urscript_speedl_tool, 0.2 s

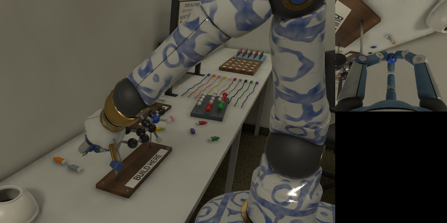R -161 384 723, -43 72 54, -89 -43 -15, 20, tips 0 -17 146, 17 9 146, -16 9 146. Base. Camera 1306, 3 36 93, 100 -7 0

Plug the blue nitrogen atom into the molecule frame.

speedl(in_tool([-0.030, -0.060, -0.023, -0.07, -0.23, 0.16]), a=5)
rq_move(245)
set_thumb([0.000, 0.000, 0.000])
set_index([0.000, 0.000, 0.000])
set_middle([0.000, 0.000, 0.000])
set_base([0.000, 0.000, 0.00])
